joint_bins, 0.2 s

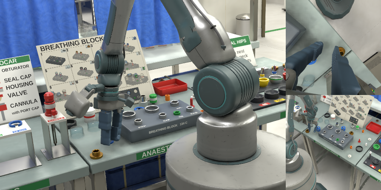R joints -26 31 127 26 27 -33, 380 228 40, -12 16 -98, -58 79 20, 31. Torso joints 161. Base. Camera -941 559 673, 89 -31 -34, -35 -93 -6

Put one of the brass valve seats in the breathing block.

124 127 127 126 130 130 88 128 128 128 128
